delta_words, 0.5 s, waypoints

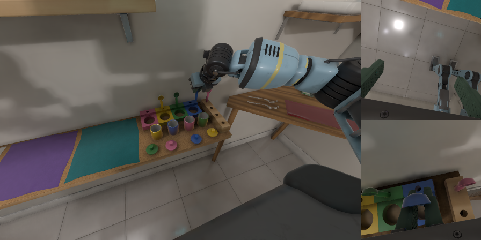R 76 306 494, -19 82 54, 94 0 33, 11. L -401 203 -10, 0 100 0, 94 0 35, 110. Base. Head -20 46. Camera 442, 0 72 70, 100 0 0

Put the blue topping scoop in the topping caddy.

R left 26 down 26 away 28 tipaway 0 close 3 L right 0 B500500500
